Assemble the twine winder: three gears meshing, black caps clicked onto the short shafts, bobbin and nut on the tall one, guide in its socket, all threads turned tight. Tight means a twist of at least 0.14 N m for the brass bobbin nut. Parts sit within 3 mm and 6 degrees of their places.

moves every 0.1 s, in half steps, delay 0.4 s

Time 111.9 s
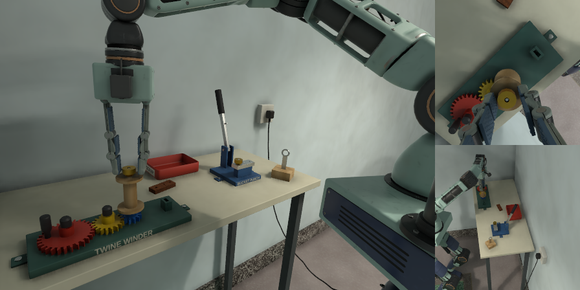C516 R460542367500600500593500536034e540455398

R501500502500610500500
R501500502499612498500e503474475
R501500502499610498492
R501500502499610498500
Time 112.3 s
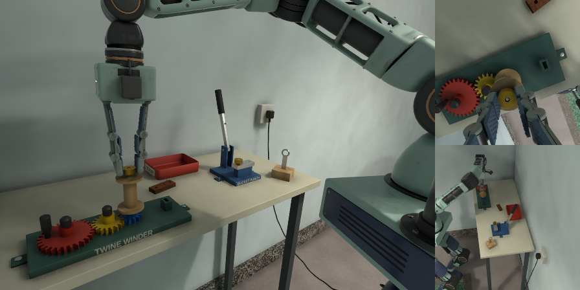C516 R460542367500600500595500532024e540453397

R500500500501612497500e499478472
R500500500501610497500
R500500500499610498500
R501500502500610500500
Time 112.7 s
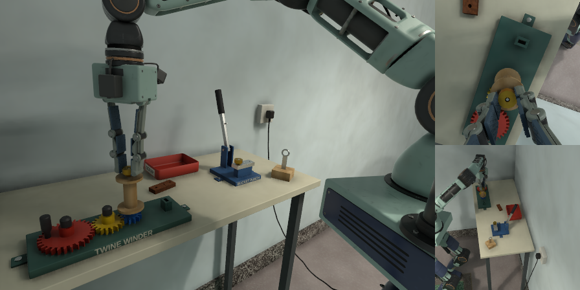C516 R460542367499600500588500452024e541447391

R500500500499610498500
R500500500499610498500e499486472
R500500500500610500500
R500500500500610500500
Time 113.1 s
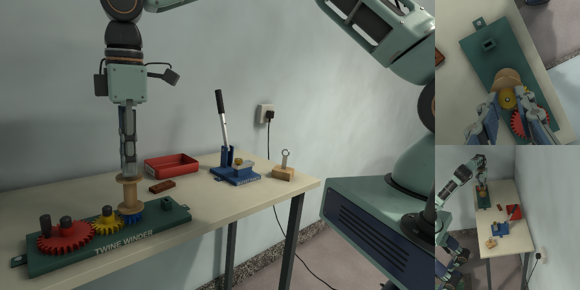C516 R460542367500600500524500403024e541442384

R500500500499610498500
R500500500500612500500
R500500500500610500500e500490474
R500500500500610500500
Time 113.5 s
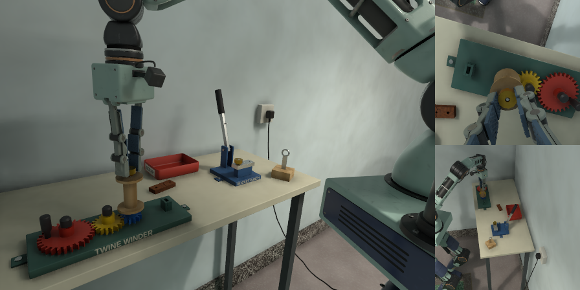C516 R460542367500600500445500416024e540439377

R500500500500610500500
R498502501500612500500
R498502501499610498500
R498502501499610498500
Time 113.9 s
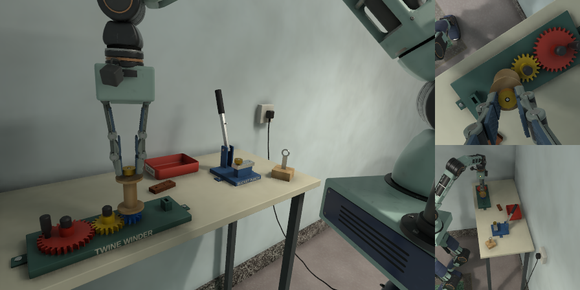C516 R460542367500600500401500484024e540437371

R498500501500602500500
R498500501500566500500
hold
hold
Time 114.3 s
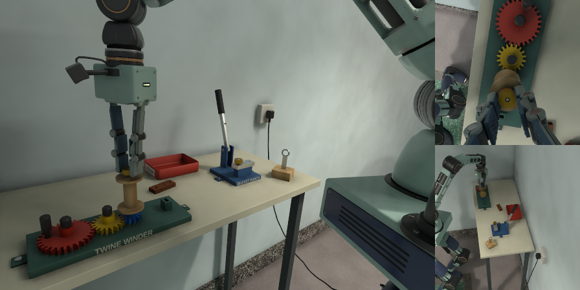C516 R460542367500600500421500562024e539435364

hold
R498500501501454502510e503502519
R498500501501408502500
R500502500500390500500
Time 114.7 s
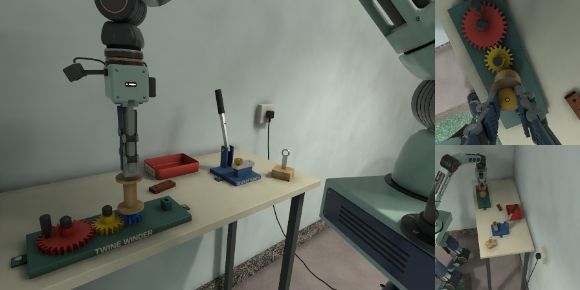C516 R460542367500600500451500587024e539435362

R502502499500388500500
R500500500500388500500
R500498500500388500500
R500500500500390500500
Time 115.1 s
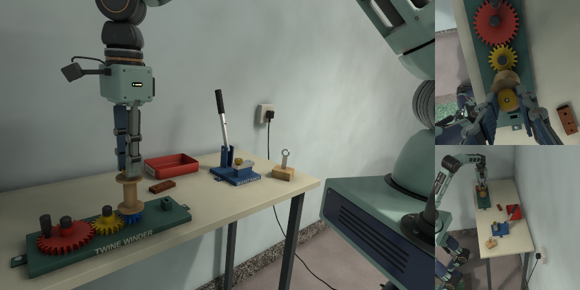C516 R460542367500600501419499559034e539436367

R500500500500392500500
R500500500500390500500e502514537
R500500500501390502500
R500502500501388502500
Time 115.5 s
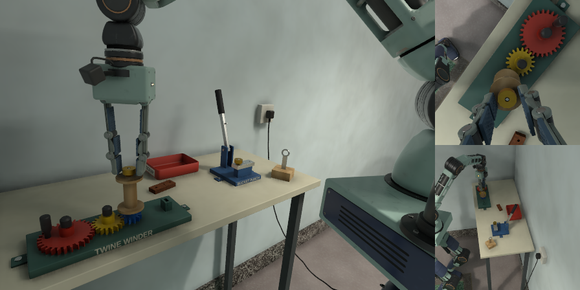C516 R460542367500600500402500480034e540437372

R502500499500388500500
R500500500500392500500
R498500501500390500500e498522534
R500500500500388500500
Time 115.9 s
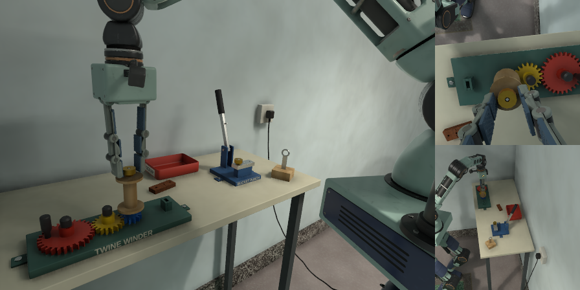C516 R460542367499600501449500414034e540440379

R500500500501390502500
R502500499501390502500
R502502499500390500500e497528533
R501502502500390500500
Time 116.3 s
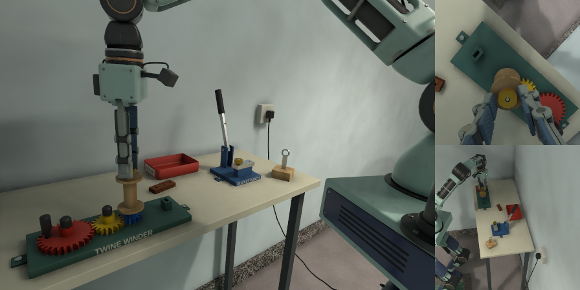C516 R460542367500600500528500404034e540444386

R499500503501390502500
R499500498501390502500
R499500498500390500500e496532527
R500500500502392499500
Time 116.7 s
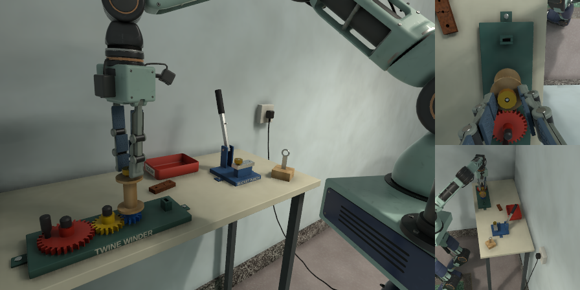C516 R460543367500600500590500456034e540449393

R501500502501406502485
R502500499500480500500
R502502499500562500500e501486490
R500500500501604497500
